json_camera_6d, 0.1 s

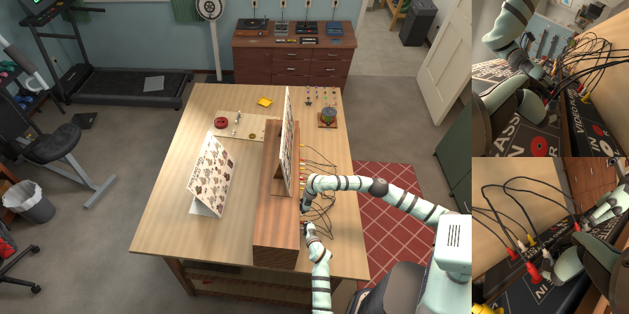R 323 245 1415, -26 18 95, -9 97 -21, 1, tips 18 30 89, 16 49 92, 5 38 53. L 324 340 1334, -24 17 96, -12 97 -20, 0, tips 16 -31 90, 16 -44 91, 6 -37 53. Base. Camera 1413, -6 -65 -76
{"right": {"position": [0.323, 0.245, 1.415], "rotation": [0.960, 0.143, 0.239, -0.092, 0.973, -0.210], "gripper": 0.001, "thumb": [0.018, 0.030, 0.089], "index": [0.016, 0.049, 0.092], "middle": [0.005, 0.038, 0.053]}, "left": {"position": [0.324, 0.340, 1.334], "rotation": [0.962, 0.165, 0.217, -0.121, 0.972, -0.202], "gripper": 0.000, "thumb": [0.016, -0.031, 0.090], "index": [0.016, -0.044, 0.091], "middle": [0.006, -0.037, 0.053]}, "base": [0.000, 0.000, 0.000]}

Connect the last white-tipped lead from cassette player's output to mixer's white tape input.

{"right": {"position": [0.322, 0.245, 1.417], "rotation": [0.961, 0.144, 0.236, -0.095, 0.973, -0.211], "gripper": 0.002, "thumb": [0.018, 0.028, 0.089], "index": [0.016, 0.050, 0.092], "middle": [0.005, 0.038, 0.053]}, "left": {"position": [0.319, 0.343, 1.336], "rotation": [0.963, 0.161, 0.217, -0.117, 0.972, -0.204], "gripper": 0.006, "thumb": [0.014, -0.024, 0.091], "index": [0.015, -0.054, 0.091], "middle": [0.006, -0.036, 0.059]}, "base": [0.000, 0.000, 0.000]}
